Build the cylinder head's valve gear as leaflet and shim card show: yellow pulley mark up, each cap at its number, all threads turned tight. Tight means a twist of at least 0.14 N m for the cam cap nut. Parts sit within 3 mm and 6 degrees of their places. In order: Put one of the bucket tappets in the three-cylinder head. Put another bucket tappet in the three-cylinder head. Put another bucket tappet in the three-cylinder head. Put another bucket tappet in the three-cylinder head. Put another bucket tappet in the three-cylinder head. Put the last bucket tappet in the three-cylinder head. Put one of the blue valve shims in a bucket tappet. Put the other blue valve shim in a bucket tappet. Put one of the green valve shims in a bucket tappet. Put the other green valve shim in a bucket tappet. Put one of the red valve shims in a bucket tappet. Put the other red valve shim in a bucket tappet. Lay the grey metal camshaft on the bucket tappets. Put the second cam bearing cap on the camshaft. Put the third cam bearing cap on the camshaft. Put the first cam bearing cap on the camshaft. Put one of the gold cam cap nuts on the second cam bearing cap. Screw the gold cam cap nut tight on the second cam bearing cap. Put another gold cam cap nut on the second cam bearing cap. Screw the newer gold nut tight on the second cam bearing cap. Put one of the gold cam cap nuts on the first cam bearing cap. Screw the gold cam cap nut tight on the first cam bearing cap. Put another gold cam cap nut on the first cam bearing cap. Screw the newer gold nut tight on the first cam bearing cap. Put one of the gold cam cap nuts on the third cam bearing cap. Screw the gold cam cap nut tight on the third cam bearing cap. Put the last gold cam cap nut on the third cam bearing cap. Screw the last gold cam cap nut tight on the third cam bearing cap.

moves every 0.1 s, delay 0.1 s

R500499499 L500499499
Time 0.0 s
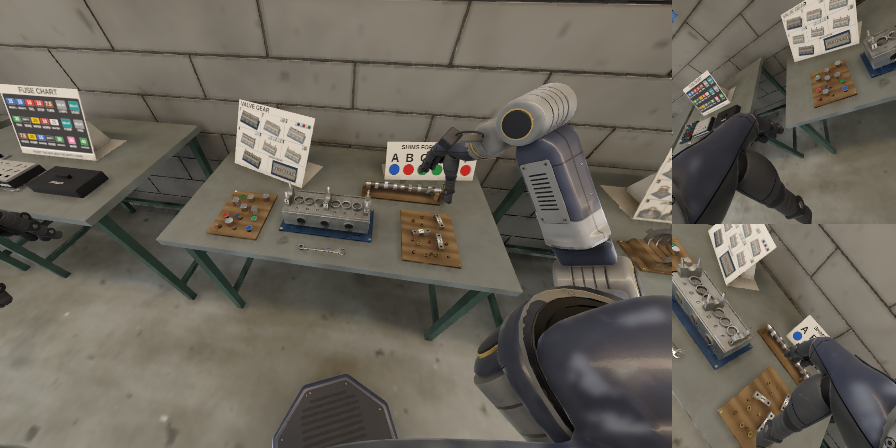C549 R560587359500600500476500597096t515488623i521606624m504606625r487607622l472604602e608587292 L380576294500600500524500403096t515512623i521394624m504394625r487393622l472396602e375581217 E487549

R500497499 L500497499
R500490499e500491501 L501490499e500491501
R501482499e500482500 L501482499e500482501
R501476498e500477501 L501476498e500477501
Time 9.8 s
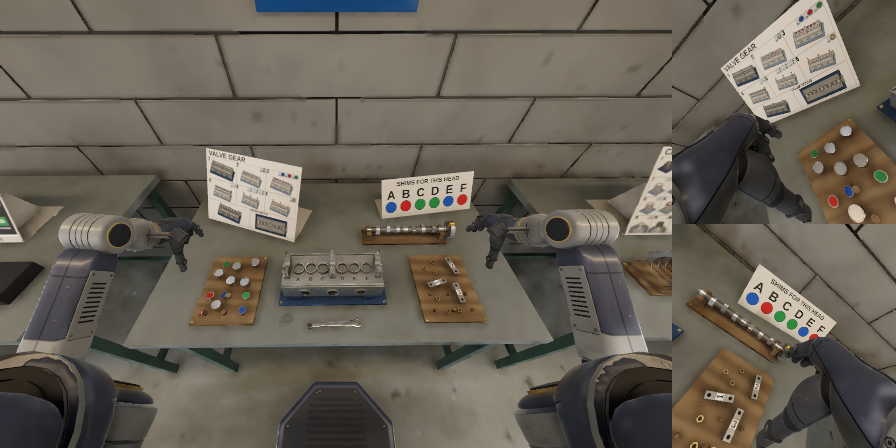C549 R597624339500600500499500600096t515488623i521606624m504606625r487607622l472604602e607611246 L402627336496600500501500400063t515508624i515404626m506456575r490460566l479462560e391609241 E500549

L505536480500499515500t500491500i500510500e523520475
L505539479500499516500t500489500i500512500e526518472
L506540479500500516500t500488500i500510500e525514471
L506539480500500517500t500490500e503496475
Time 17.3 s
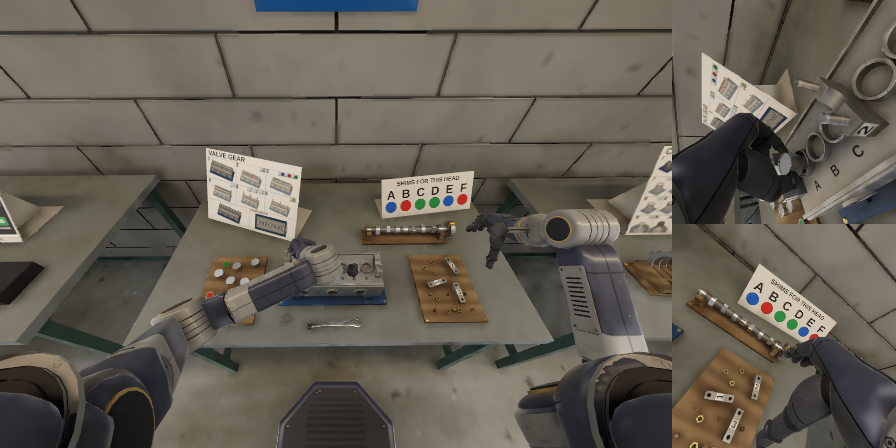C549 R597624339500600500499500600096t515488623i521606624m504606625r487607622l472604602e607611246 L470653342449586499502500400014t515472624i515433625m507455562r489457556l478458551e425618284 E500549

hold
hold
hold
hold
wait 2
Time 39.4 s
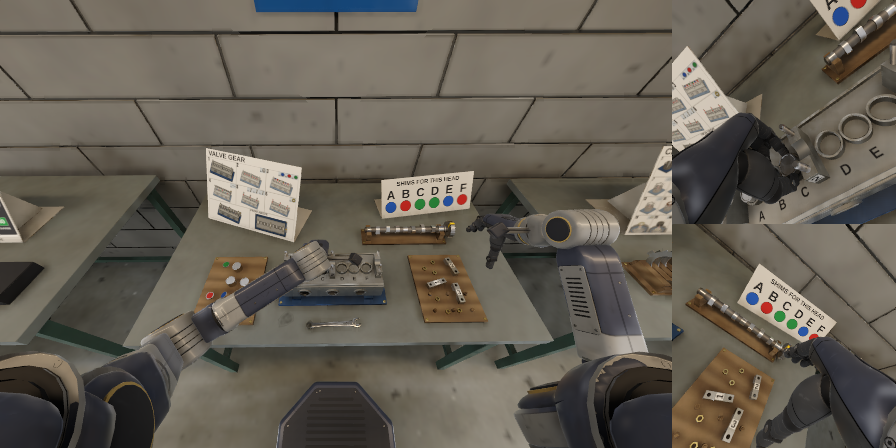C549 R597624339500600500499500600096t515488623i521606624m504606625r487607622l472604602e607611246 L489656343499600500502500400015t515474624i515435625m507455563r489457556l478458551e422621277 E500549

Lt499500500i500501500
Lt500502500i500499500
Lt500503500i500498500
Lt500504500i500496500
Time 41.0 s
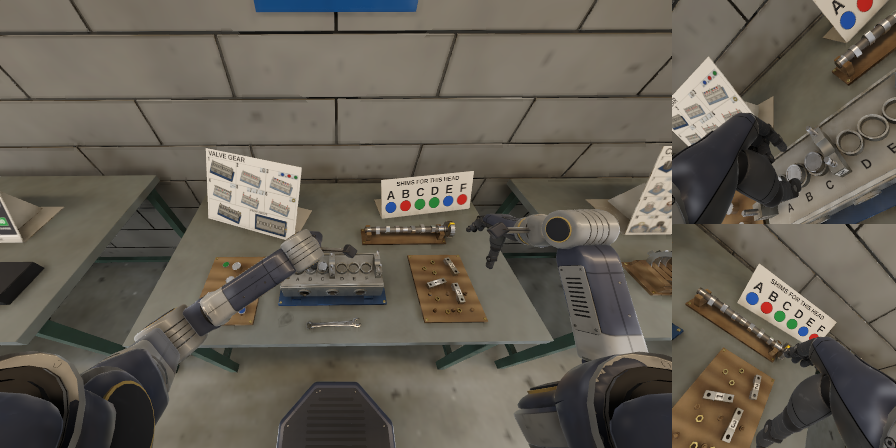C549 R597624339500600500499500600096t515488623i521606624m504606625r487607622l472604602e607611246 L481645342493600500500500400025t515481625i515425626m507457574r490459565l479461559e420619279 E500549

L456481496501504511500e476490495
L460484496500503510500e479491494
L468489497500502507500e483493492
L472498498500501505500e485497487
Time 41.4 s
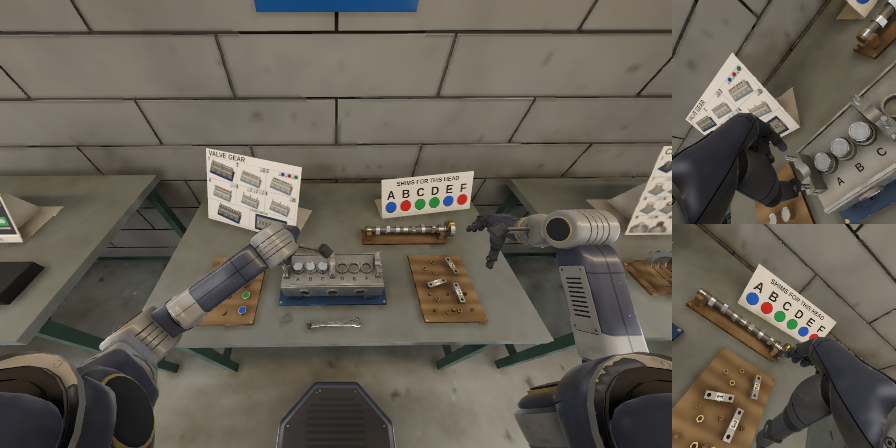C549 R597624339500600500499500600096t515488623i521606624m504606625r487607622l472604602e607611246 L464637341479598502495501400025t515481625i515425626m507457574r490460566l479461559e410615277 E500549

L472508498500501504500e485501480
L468517497500502505500e484502474
L463523496501503509500e483501471
L460527496501504511500e482498470
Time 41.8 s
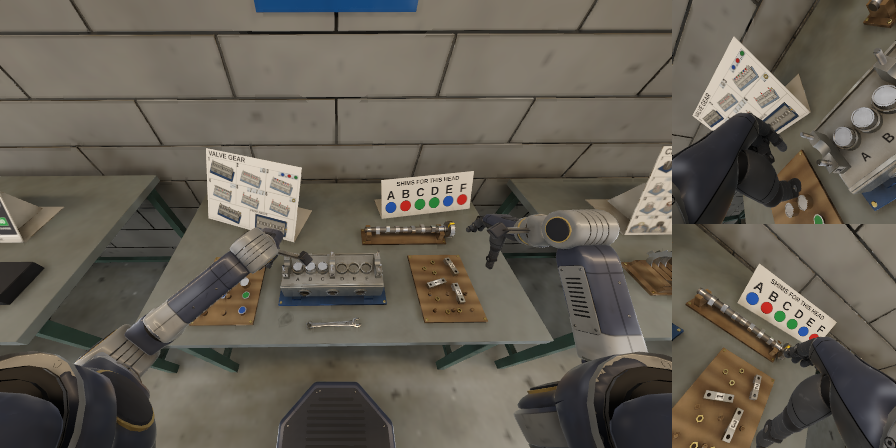C549 R597624339500600500499500600096t515488623i521606624m504606625r487607622l472604602e607611246 L450642340472596503493501400025t515481625i515425626m507457574r490460566l479461559e403615268 E500549

L459529497501504510500e483495470
L459529497501503509500e484494472
L460529496501503509500e486493476
L466529497501503508500e490494481
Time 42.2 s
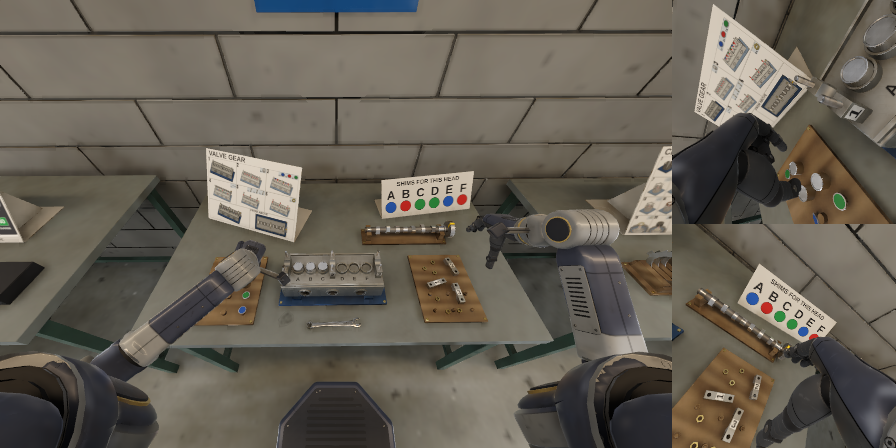C549 R597624339500600500499500600096t515488623i521606624m504606625r487607622l472604602e607611246 L432655339457590506487500401025t515481625i515425626m507457574r490460566l479461559e396613255 E500549

L475529498501502506500e495497486
L485527498
L494522498500500501500
L499514499
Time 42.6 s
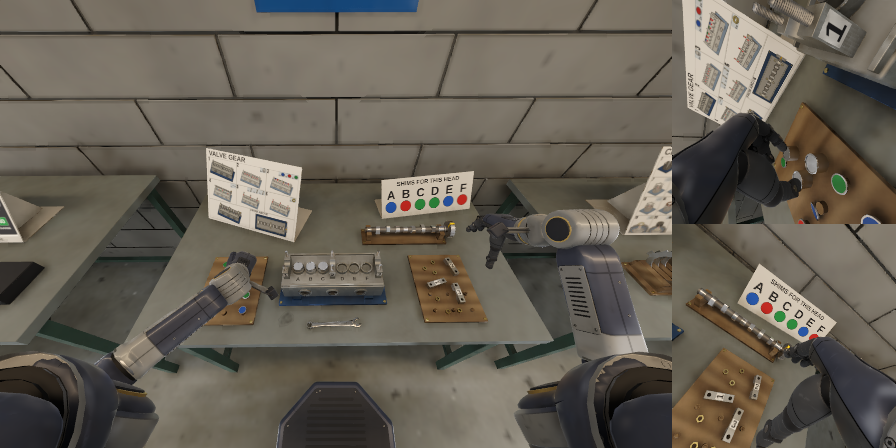C549 R597624339500600500499500600096t515488623i521606624m504606625r487607622l472604602e607611246 L422667339451587508485500401025t515481625i515425626m507457574r490460566l479461559e393612248 E500549

L500505499
hold
hold
hold
L500507499
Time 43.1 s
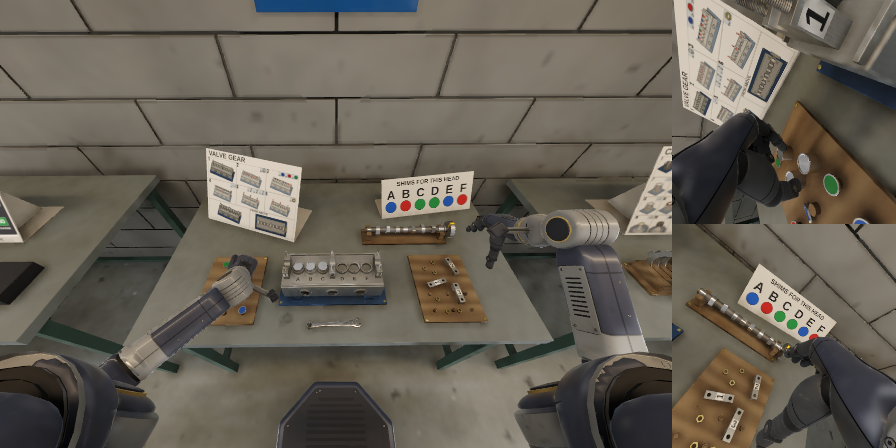C549 R597624339500600500499500600096t515488623i521606624m504606625r487607622l472604602e607611246 L422669338451587508485500401025t515481625i515425626m507457574r490460566l479461559e394613248 E500549

L500514499
L500517499
L500515499
L500508499
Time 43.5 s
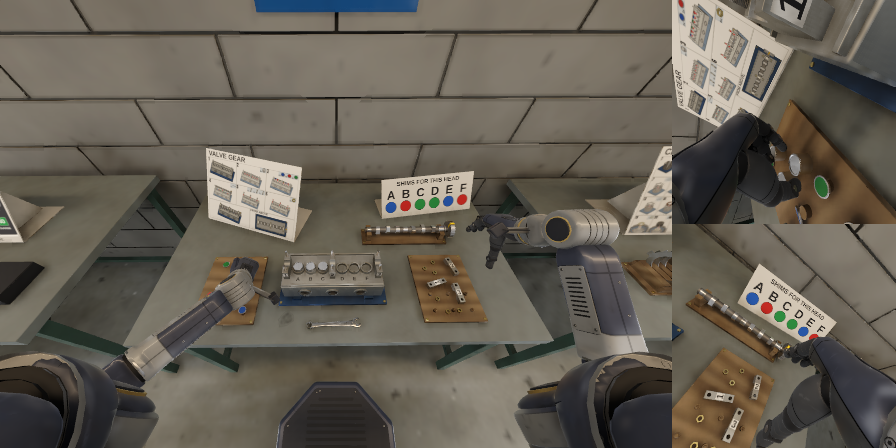C549 R597624339500600500499500600096t515488623i521606624m504606625r487607622l472604602e607611246 L422675338451587508485500401025t515481625i515425626m507457574r490460566l479461559e396614247 E500549

L500502499
hold
hold
Lt500494500i500507500
hold
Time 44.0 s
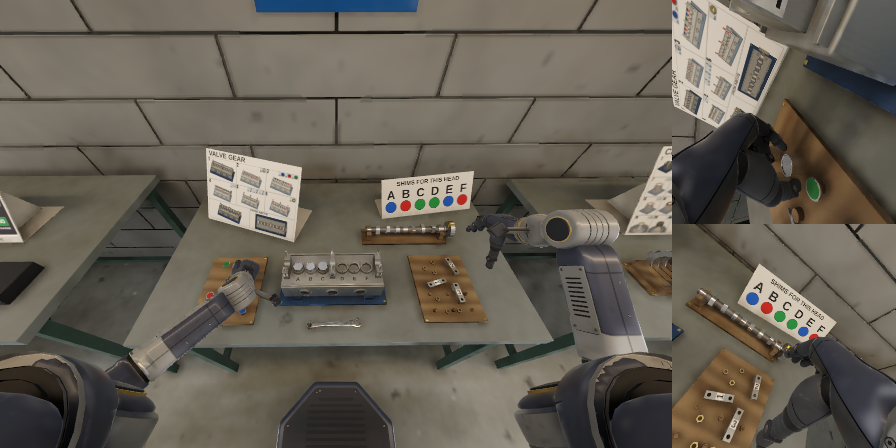C549 R597624339500600500499500600096t515488623i521606624m504606625r487607622l472604602e607611246 L422677338451587508485500401025t515481625i515425626m507457574r490460566l479461559e396615247 E500549

Lt500495500i500507500
Lt500495500i500507500
Lt500495500i500507500
Lt500498499i500504499
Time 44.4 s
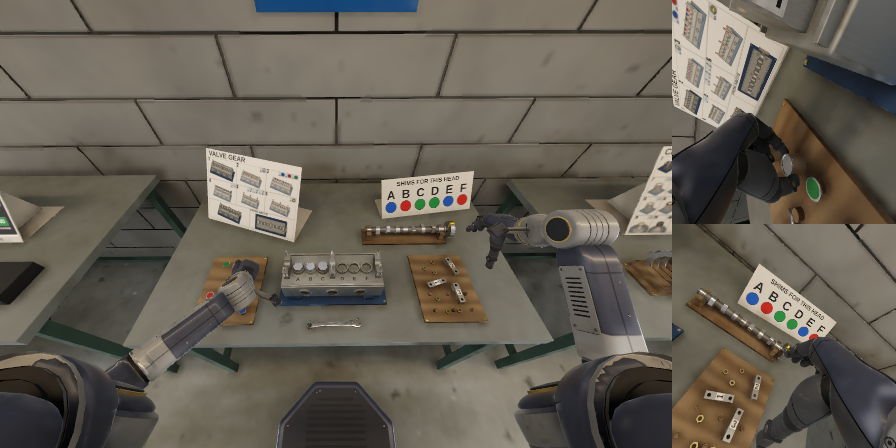C549 R597624339500600500499500600096t515488623i521606624m504606625r487607622l472604602e607611246 L422677339451587508485500401015t515475625i515433626m507457574r490460566l479461559e396615247 E500549

Lt501494498i501507497m500500499r500500499l500500499
Lt501489497i502511496m500500497r500500497l501500497
L500495499t501487497i502512497
L500488499m500500497r500500497l501499497
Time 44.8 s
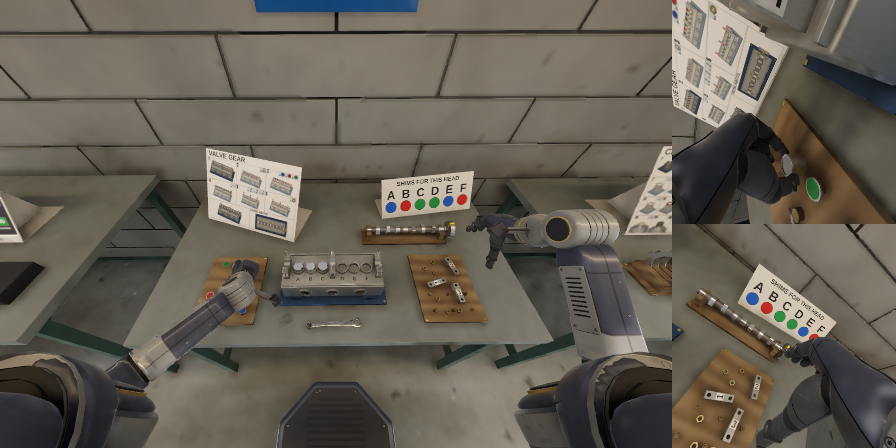C549 R597624339500600500499500600096t515488623i521606624m504606625r487607622l472604602e607611246 L422677338451587508485500401014t515475624i515435625m507457572r490460564l479461557e396615247 E500549

L503480499m500500497r500500497l501500497
L508473499m500500497l500500498
L517468500500499500500m500500497r500500497l500500498e500498513
L527465501500498500500
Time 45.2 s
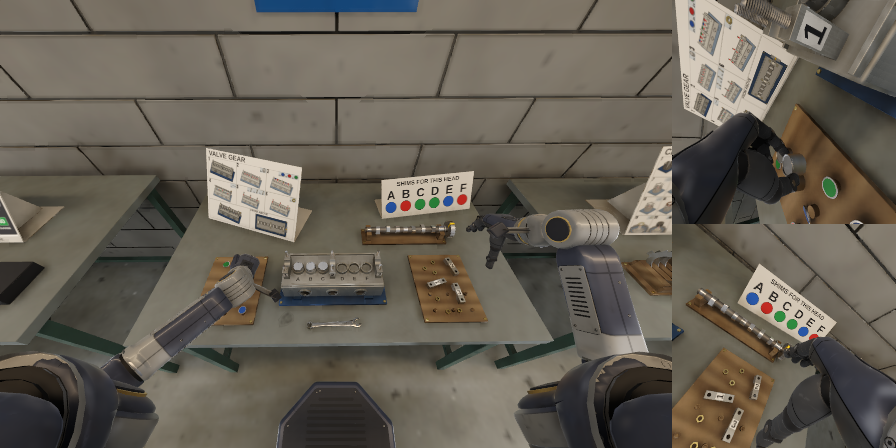C549 R597624339500600500499500600096t515488623i521606624m504606625r487607622l472604602e607611246 L424667338451587507485500401014t515474624i515435626m507457568r490460560l479461554e395614248 E500549

L535464502500498500500m500500497r500499497l500499498
L538465501500498500500
L538465501500498500500
L538465501500497501500m500499498r499499499l500499499e523502541
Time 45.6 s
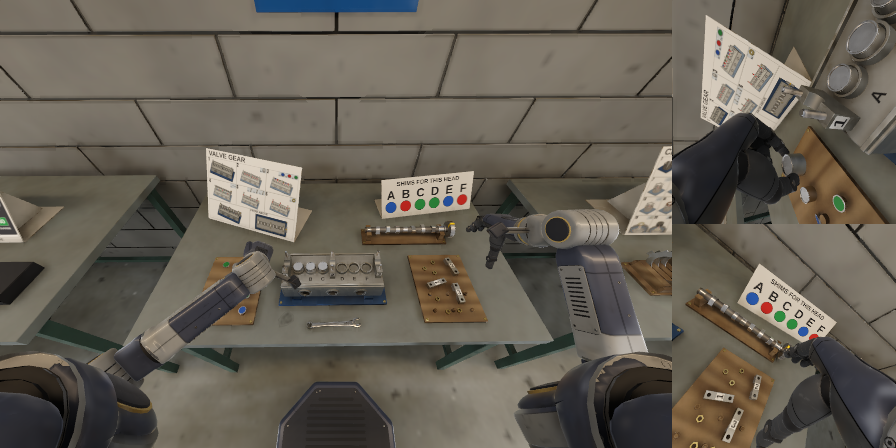C549 R597624339500600500499500600096t515488623i521606624m504606625r487607622l472604602e607611246 L440652339451587506488500401014t515474624i515435626m507457565r490459557l479460552e400616258 E500549

L540468501500497501500e526498545
L543472501500498500500e530496545
L545476502500498500500m500499499r500499499l500499499e534493544
L548481502500497500500e539491542
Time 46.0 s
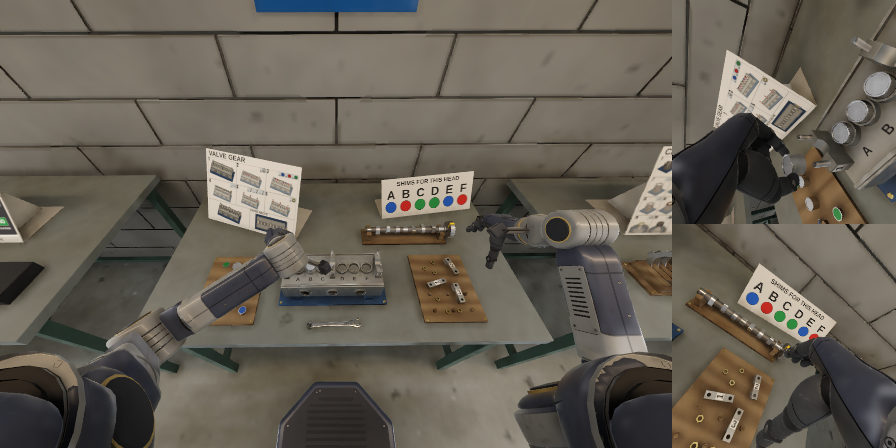C549 R597624339500600500499500600096t515488623i521606624m504606625r487607622l472604602e607611246 L458638340451587504492500400014t515474624i515435626m507456563r490458557l478459551e412616277 E500549

L550487502500497500500e543490537
L551494501500497500500e545490531
L551498501501497500500e546490525
L551500502501497500500e547489520
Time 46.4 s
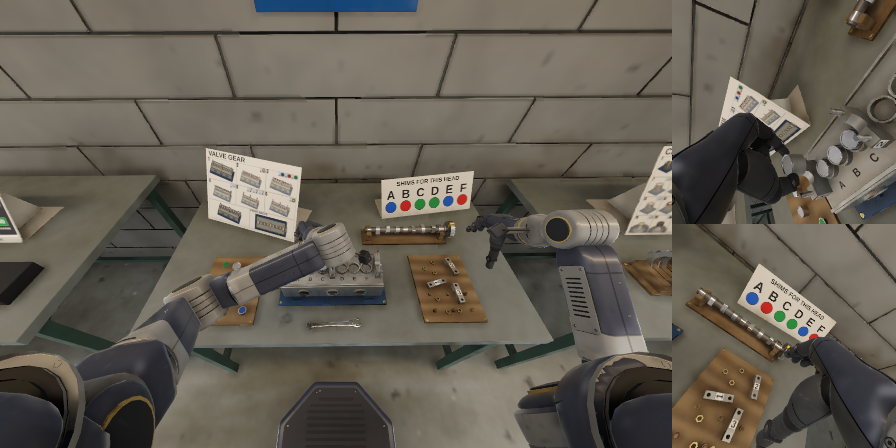C549 R597624339500600500499500600096t515488623i521606624m504606625r487607622l472604602e607611246 L480634342450587501497500400015t515474624i515435626m507455563r490458556l478458551e430612293 E500549

L546501502500497500500e544489515
L538503501500498499500e536491509
L529508500501499499500
L521515500
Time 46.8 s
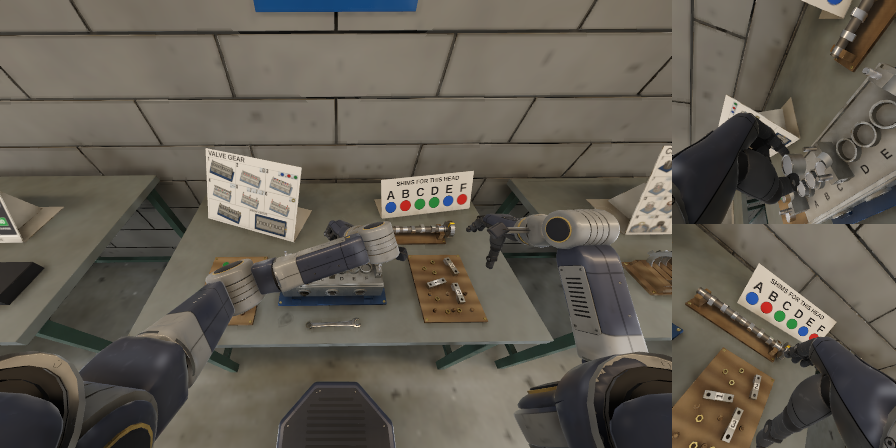C549 R596624339500600500499500600096t515488623i521606624m504606625r487607622l472604602e607611246 L499635343450587499501500400015t515474624i515435626m507455563r490458556l478458551e448607300 E500549

L513523500
L507529499500500499500
L503529499
L501523499
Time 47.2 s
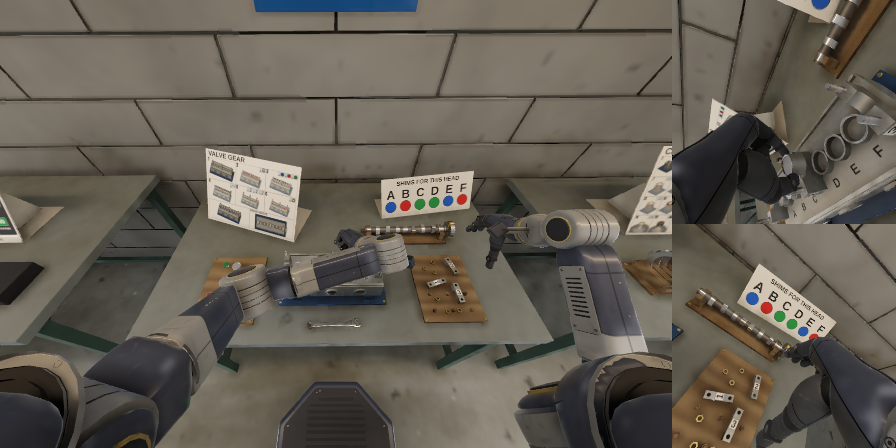C549 R596624339500600500499500600096t515488623i521606624m504606625r487607622l472604602e607611246 L504646343450587499502500400015t515474624i515435626m507455563r490458556l478458551e454609298 E500549

L499515499
hold
hold
L499499499
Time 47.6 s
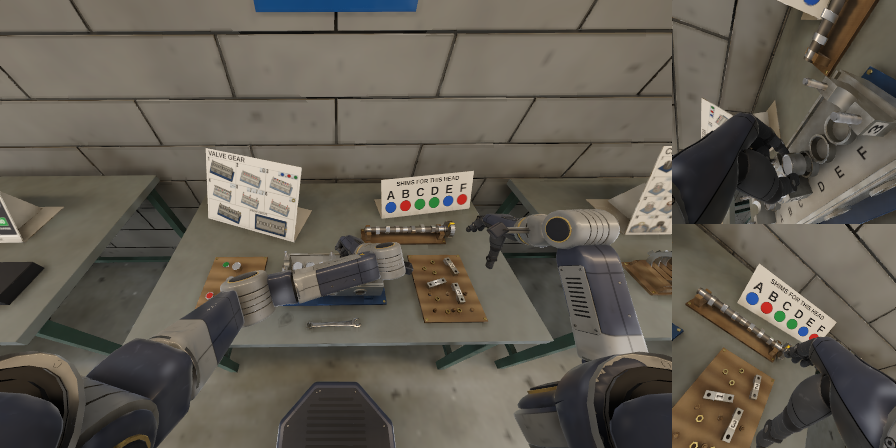C549 R596624339500600500499500600096t515488623i521606624m504606625r487607622l472604602e607611246 L505652343450587499502500400015t515474624i515435626m507455563r490458556l478458551e454611296 E500549

hold
L499500499500500501500
L499501499500500503500
L500503499
L500506498500500501500
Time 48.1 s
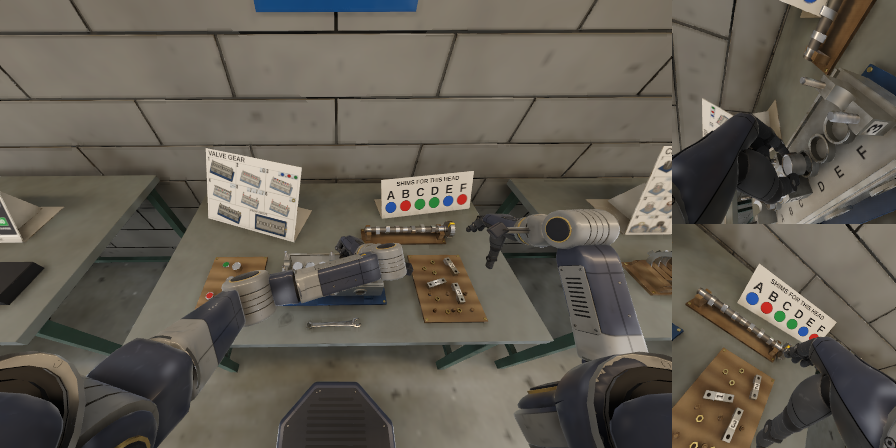C549 R597624339500600500499500600096t515488623i521606624m504606625r487607622l472604602e607611246 L505652343448586499502500400015t515474624i515435626m507455563r490458556l478458551e455611296 E500549

L499509498
L499510499
L499507499
hold
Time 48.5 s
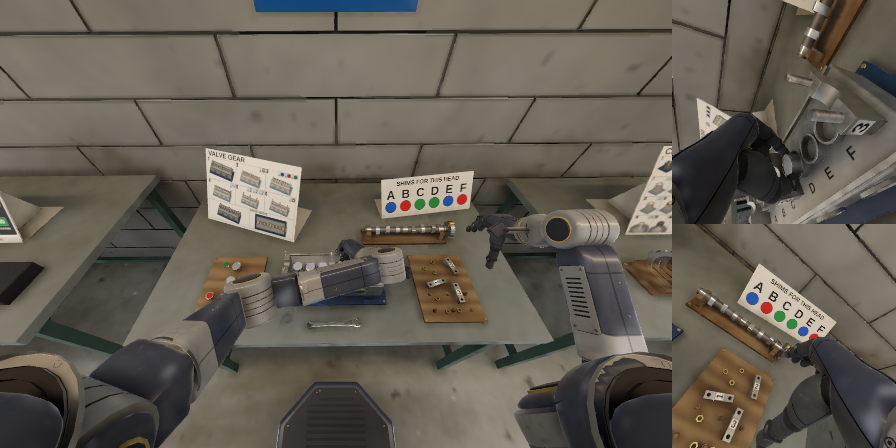C549 R596624339500600500499500600096t515488623i521606624m504606625r487607622l472604602e607611246 L505656343448585499502500400015t515474624i515435626m507455563r490458556l478458551e456612295 E500549

hold
Lt501491498i501508498
Lt500497499i500503499
Lt500501500i500499500
Lt500502500i500498500
Lt500503500i500497500
Lt500504500i500496500
Lt500506500i500492500m500501505r500500503l500502504
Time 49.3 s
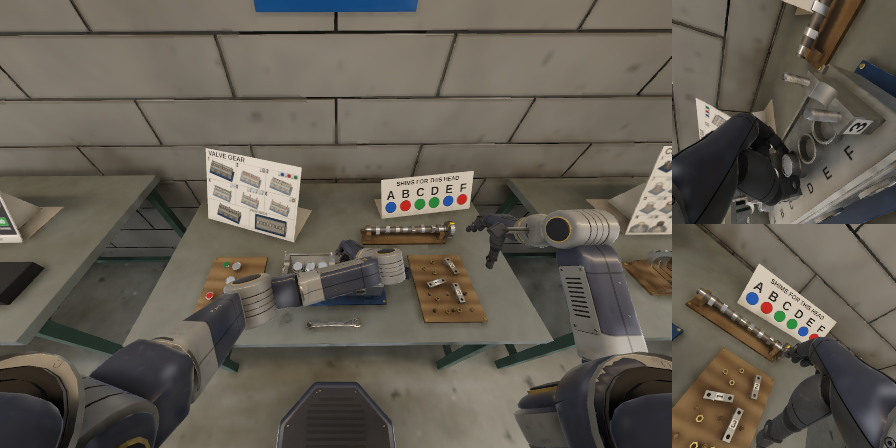C549 R596624339500600500499500600096t515488623i521606624m504606625r487607622l472604602e607611246 L505657343448585499502500400019t515477624i515432626m507455563r490458556l478458551e456612295 E500549

Lt500503500i500494500m500502507r500501504l500501503
Lm499502507r500502507l501502506
Lm499500506r500500504l501500503
L499498499m500500504r500500504l500500503
